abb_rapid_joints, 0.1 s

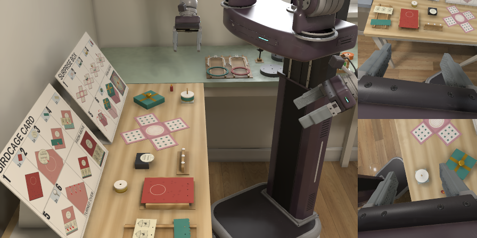R joints 65 30 34 127 72 33 -16, 228 -281 1019, 34 50 -80, 82 -57 0, 80. L joints 81 42 17 124 66 54 -6, 254 365 1061, 68 -46 -57, -59 -81 -4, 94. Torso joints 869. Base. Camera 947 994 1592, -40 -75 -52, -88 48 -3
T_ROB_R: MoveAbsJ [65.5,29.8,33.7,126.6,72.0,32.7,-15.9], vmax, fine, tool0;
T_ROB_R: g_MoveTo 80.0;
T_ROB_L: MoveAbsJ [81.4,41.8,17.4,123.5,66.1,53.8,-5.9], vmax, fine, tool0;
T_ROB_L: g_MoveTo 94.0;
Set_torso [869.0];
Set_base [0.0,0.0,0.0];

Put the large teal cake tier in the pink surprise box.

T_ROB_R: MoveAbsJ [65.5,30.0,33.3,126.9,72.2,32.6,-16.1], vmax, fine, tool0;
T_ROB_L: MoveAbsJ [81.5,41.6,17.5,123.5,65.9,53.8,-5.8], vmax, fine, tool0;
Set_torso [864.5];
